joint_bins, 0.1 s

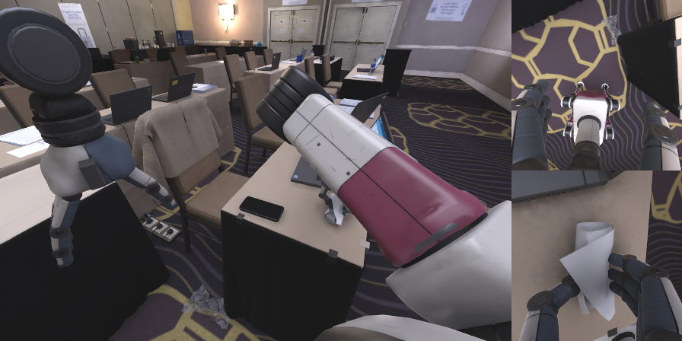R joints 122 7 -55 85 -131 54 -92, 469 -595 25, -24 -10 -96, -89 -36 26, 27, tips 0 -22 144, 23 24 146, 0 22 146, -23 25 147. L joints 141 10 74 90 123 83 -17, 530 -22 270, 0 0 -100, 0 -100 0, 126, tips 0 76 145, 23 -74 147, 0 -74 147, -23 -74 147. Torso joints 124. Camera 218 -53 520, 67 -50 -55, -60 -80 0

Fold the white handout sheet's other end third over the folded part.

125 126 126 124 126 132 133 49 128 130 128 128 126 127 128 127 128 128 127 128 128 128 128 128 128 128 128 255 128 128 128 128 128 128 128 128 128 128 128 128 128
